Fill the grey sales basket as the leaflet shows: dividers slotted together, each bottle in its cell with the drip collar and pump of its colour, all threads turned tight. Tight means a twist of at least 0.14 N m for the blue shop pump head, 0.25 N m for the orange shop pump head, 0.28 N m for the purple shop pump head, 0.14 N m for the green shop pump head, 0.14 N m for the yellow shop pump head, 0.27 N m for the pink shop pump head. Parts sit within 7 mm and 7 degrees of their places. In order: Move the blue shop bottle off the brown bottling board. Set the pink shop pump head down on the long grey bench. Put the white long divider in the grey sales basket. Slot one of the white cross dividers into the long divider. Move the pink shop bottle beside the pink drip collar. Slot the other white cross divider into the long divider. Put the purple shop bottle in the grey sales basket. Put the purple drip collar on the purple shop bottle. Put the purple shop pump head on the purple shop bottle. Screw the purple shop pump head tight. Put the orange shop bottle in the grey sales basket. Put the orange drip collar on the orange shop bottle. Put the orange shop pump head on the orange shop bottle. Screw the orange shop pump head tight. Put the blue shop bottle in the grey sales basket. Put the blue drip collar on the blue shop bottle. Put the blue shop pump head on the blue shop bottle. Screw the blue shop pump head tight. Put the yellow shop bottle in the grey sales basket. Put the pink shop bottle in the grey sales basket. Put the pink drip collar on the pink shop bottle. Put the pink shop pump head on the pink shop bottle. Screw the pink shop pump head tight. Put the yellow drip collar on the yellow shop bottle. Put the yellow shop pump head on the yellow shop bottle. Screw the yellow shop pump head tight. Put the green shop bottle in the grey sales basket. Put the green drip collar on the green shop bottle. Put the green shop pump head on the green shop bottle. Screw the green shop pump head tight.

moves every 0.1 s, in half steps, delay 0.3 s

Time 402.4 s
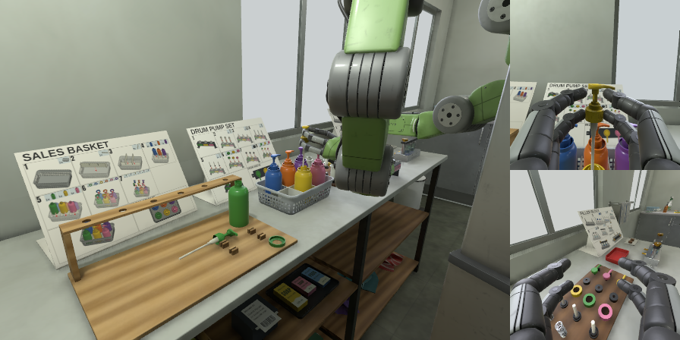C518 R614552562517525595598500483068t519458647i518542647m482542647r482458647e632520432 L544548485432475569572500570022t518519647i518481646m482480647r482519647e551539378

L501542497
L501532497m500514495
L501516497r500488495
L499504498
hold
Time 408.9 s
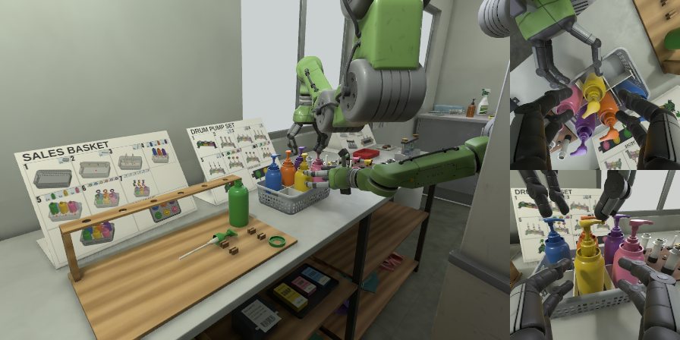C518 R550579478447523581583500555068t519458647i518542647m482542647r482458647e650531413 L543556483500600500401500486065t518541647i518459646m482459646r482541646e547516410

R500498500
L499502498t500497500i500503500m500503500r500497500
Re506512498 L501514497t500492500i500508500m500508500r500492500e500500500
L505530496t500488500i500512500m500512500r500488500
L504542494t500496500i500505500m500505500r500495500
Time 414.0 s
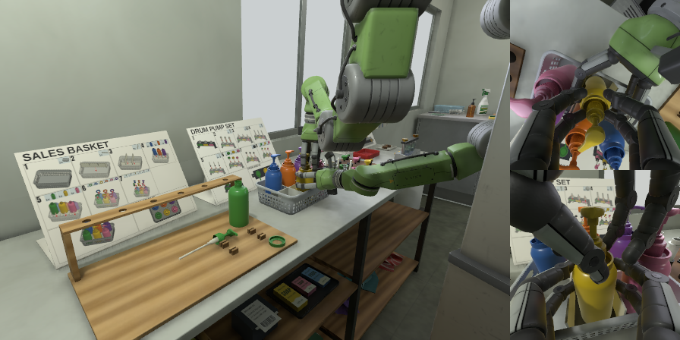C518 R544583488445525580583500556047t519469646i518531646m482535646r482465646e644534414 L548570486500600500449500414022t518519646i518481646m482480647r482520647e549527411

Rr500535489 L487500492500596500500r500491497
L486500497500596500500r500491497
Rr500536488 L485500499501594502500
L485498501501596502500m500510497r500491497
L486498503500596500500
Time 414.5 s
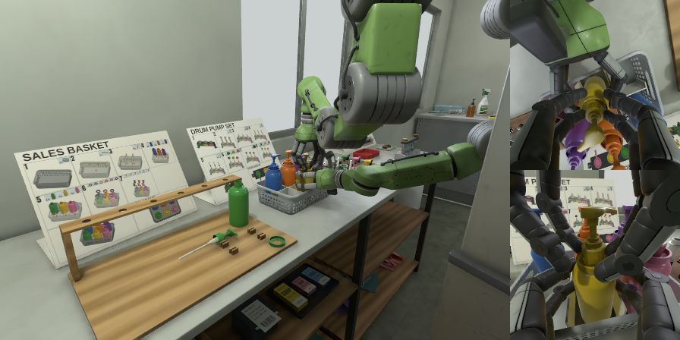C518 R544583488445525580583500556047t519469646i518531646m482535646r482465646e644534414 L545570484501600500401501487022t518519646i518481646m482479647r482520647e548524409

L488500507500594500500m500511496
L488500509501594502500m500512496
L491498510501596502500r500491498
L493498511501596502500
L496498512500594500500m500513496
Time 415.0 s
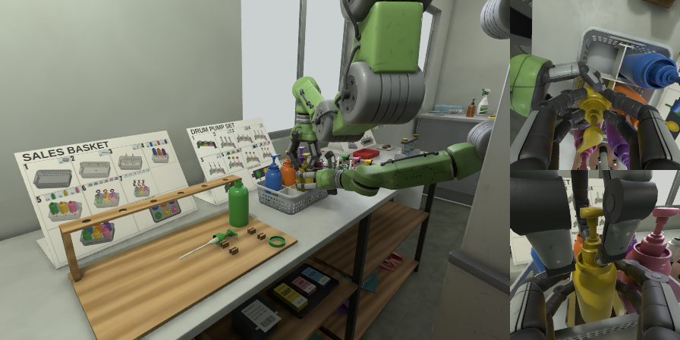C518 R544583488445525580583500556047t519469646i518531646m482535646r482465646e644534414 L541571485501600500429501570022t518519646i518481646m482479647r482519646e546520410

L498498513500594500500
L500500513502596499500m500514496e500478511
L504500511502594499500r500491497
R501500497 L506500511501594502500r500491497
L508500510501596502500m500514496
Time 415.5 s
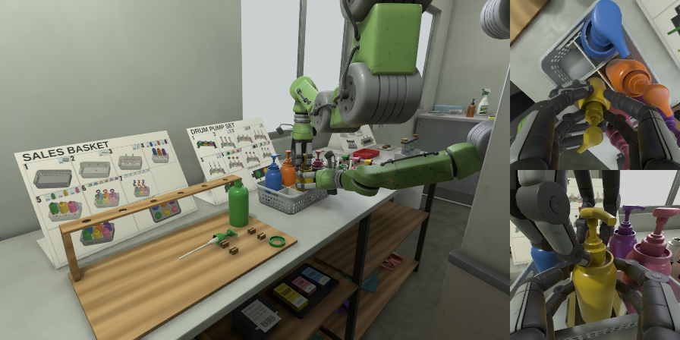C518 R544583488445525580583500556047t519469646i518531646m482535646r482465646e644534414 L540571489500600499512501599022t518519646i518481646m482479647r482519647e546514413

L510500509502596499500
L512498509502594499500
L515500505500594500500
L513500502500592500500
L513500500500576500500r500489496
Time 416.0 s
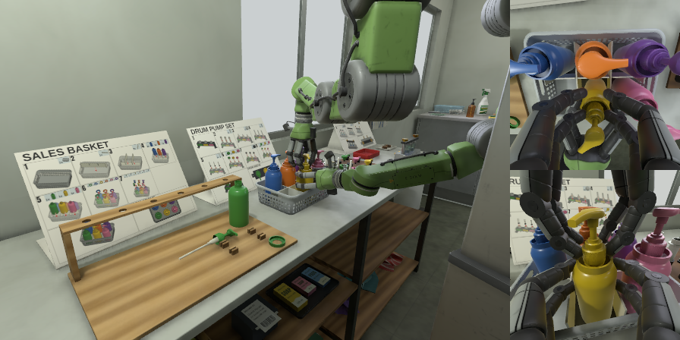C518 R544583488445525580583500556047t519469646i518531646m482535646r482465646e643533414 L542571492499600500586500551022t518519646i518481646m482481647r482521647e547510415

L510500498500554500500r500488496
L506500498500530500500
Lr500487496
hold
Lm500512495
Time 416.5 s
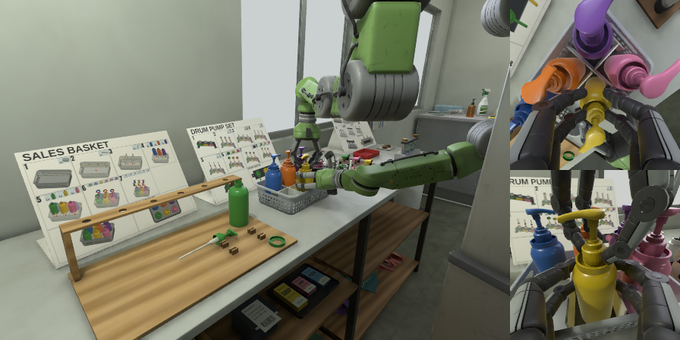C518 R544583488445525580583500556047t519469646i518531646m482535646r482465646e643533414 L545571493499600500599501486022t518519646i518481646m482482647r482521647e548508416

Lt500503500i500497500m500509496r500489496
Lt500505500i500495500m500506496r500491496
Li500496500m500505496r500492496
Lm500505497r500493497
L500494500m500505498
L499482498m500504498r500494498
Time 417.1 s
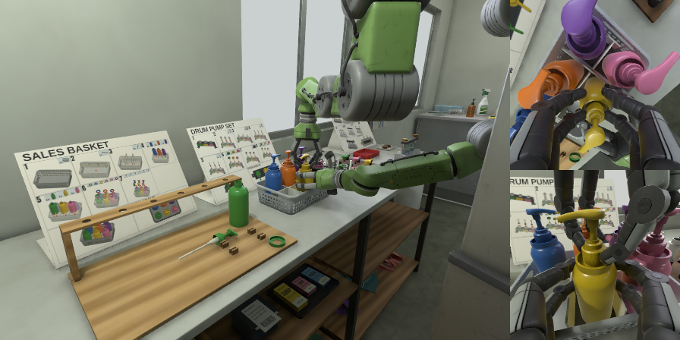C518 R544583488445525580583500556047t519469646i518531646m482535646r482465646e643533414 L545571493499600500599501484028t518522647i518478646m482481646r482521646e548508416

L500466494
L501450485m500503499r500495498
L502444476500500500500m500498501r500499500
L501448474m500494502r500506502
L501456478500496500500m500496502r500507502
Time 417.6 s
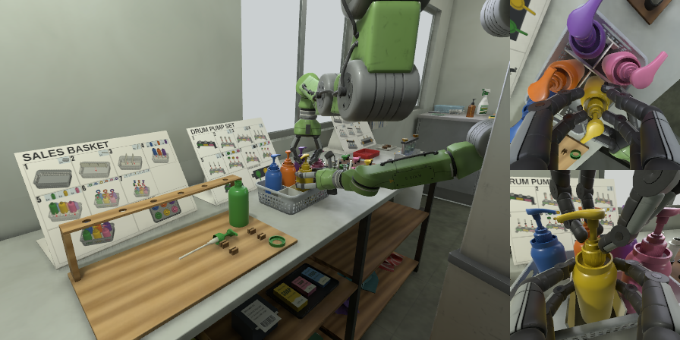C518 R544583488445525580583500556047t519469646i518531646m482535646r482465646e644533414 L545565492499600500599501484031t518524647i518477647m482483644r482516644e548506414

L500476487498478501500e499498496
Re500502500 L501492496497454499500r500503501e499510504
L502498499499428498500
L499500498500406500500
L501500496500398500500
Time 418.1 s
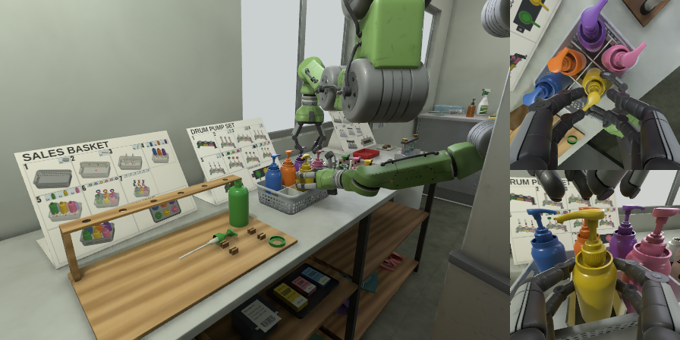C518 R544583488445524580583500557047t519469646i518531646m482535646r482465646e644534414 L545556487499600501600501496031t518524647i518477647m482477647r482523646e548503410

L501500497500396500500
L501500497500396500500e499508504
L499498498500396500500
L501498497500398500500
L502500499500398500500
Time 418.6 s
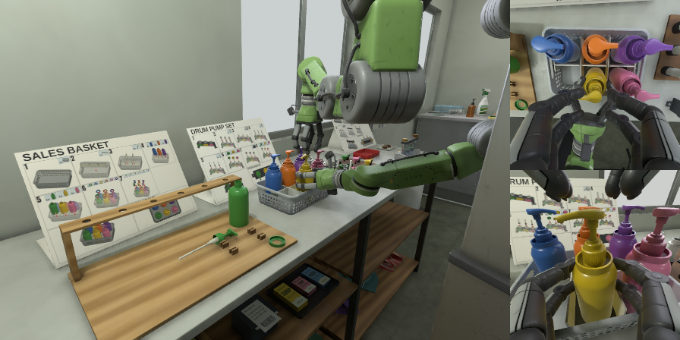C518 R544583488445525580583500556047t519469646i518531646m482535646r482465646e644534414 L545556487499600500565500576031t518524647i518477647m482476647r482524647e548508412

L500500500500396500500
L499498498500396500500
L501498497500396500500
L501500497500396500500
L501500497502396499500
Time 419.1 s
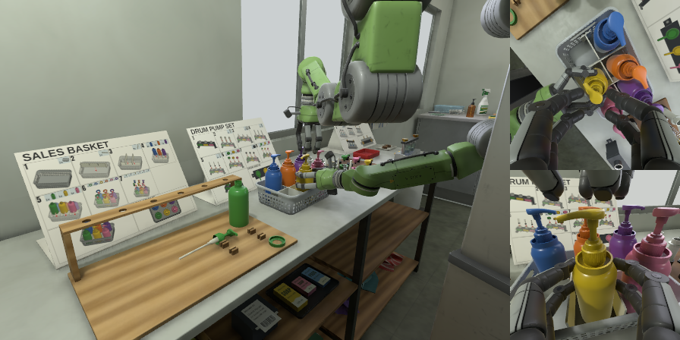C518 R544583488445525580583500556047t519469646i518531646m482535646r482465646e644533414 L545556488500600500472500596031t518524647i518477647m482476647r482524647e548512413

L499500498500398500500e501506502
Re502506499 L500498500500398500500e500490500
L500498500500396500500
L501500497500396500500e500504500
L501498497500400500500e500500500
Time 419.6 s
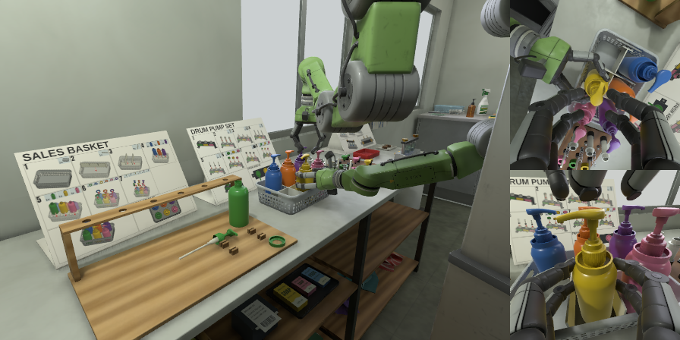C518 R544583488445525580583500556047t519469646i518531646m482535646r482465646e644534414 L545556488500600500402500520031t518524647i518477647m482476647r482524647e548515414

L501498497500418500500
L499502498502442499500e500502500
L499518498500470500500
L499532498500490500500
L501538497e502520495
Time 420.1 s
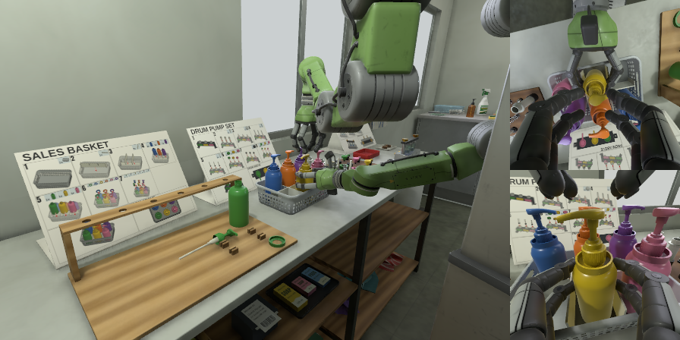C518 R544583488445525580583500556047t519469646i518531646m482535646r482465646e644534414 L545556487500600500419500442031t518524647i518477647m482476647r482524647e548516414

L501538497e502516493
L501522497
hold
L499500498
L499500498
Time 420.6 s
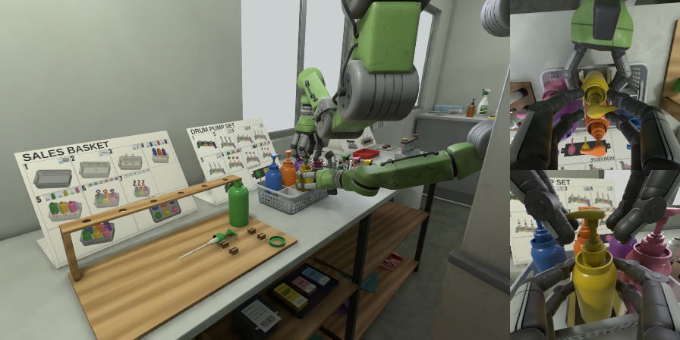C518 R544583488445525580583500556047t519469646i518531646m482535646r482465646e644534414 L545565487500600500422500438031t518524647i518477647m482476647r482524647e548520413

Lt500497500i500503500m500504500r500497500
L499498498501510502500t500495500i500505500m500506500r500495500
L499498498501522502500r500495500
L499498498500534500500t500495500i500505500m500506500r500495500
L499500496500544500500t500495500i500505500m500506500r500495500
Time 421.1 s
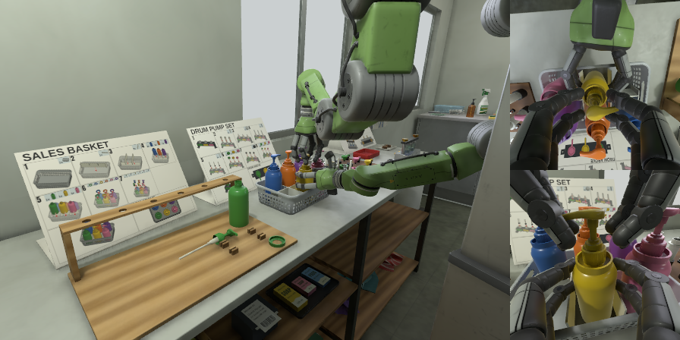C518 R544583488445525580583500556047t519469646i518531646m482535646r482465646e644534414 L545565487499600500420500440027t518521646i518479647m482479647r482522647e548520412

L499500496500550500500t500495500i500505500m500506500r500495500
L499498498500554500500t500495500i500505500m500506500r500495500
L497500499500570500500t500495500i500505500m500506500r500495500
L496500499500588500500t500495500i500505500m500506500r500495500
L496500499500598500500t500495500i500505500m500506499r500495500
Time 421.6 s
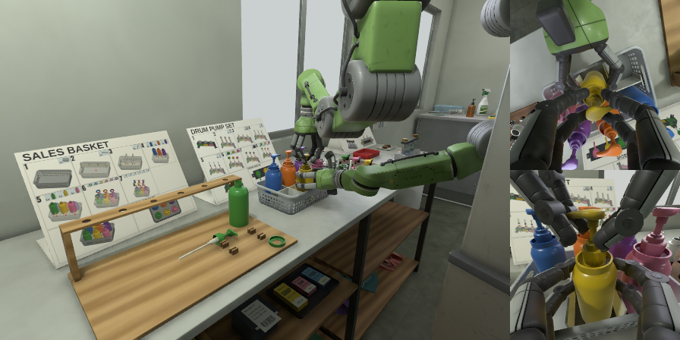C518 R544583488445525580583500556047t519469646i518531646m482535646r482465646e644534414 L544565487499600500402499479012t518514647i518486647m482487647r482514647e548519412

L497500499500600500500t500495500i500505500m500505499r500495500
L498500501500602500500t500495500i500505500r500495500
Ri500470490r500535488e500502500 L498500501500602500500t500499499i500502499r500498499e498476501
L499498503500600500500t500492496i500513494m500513494r500487494
L499500503500600500500t500482490i500526484m500527484r500473484
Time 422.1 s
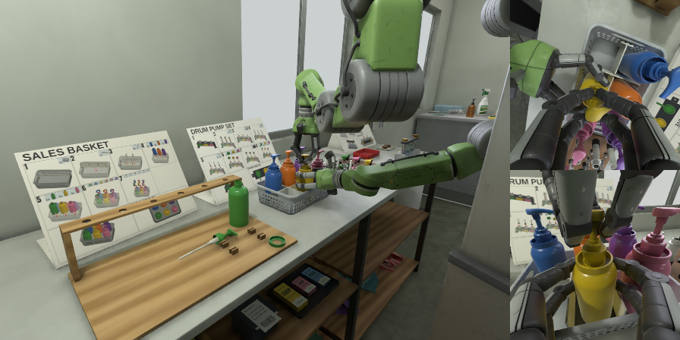C518 R544583488445525580583500556047t519469646i518531646m482535646r482465646e644534414 L543565487500600501423499564000t518507647i518492647m482494647r482508647e547515411

L499500503500600500500t500473483i500537473m500539472r500462473
L501498502500600500500t500473482i500538471m500540470r500461471
L503498501500600500500i500538472m500539470
L503498503500602500500
L503500501500600500500
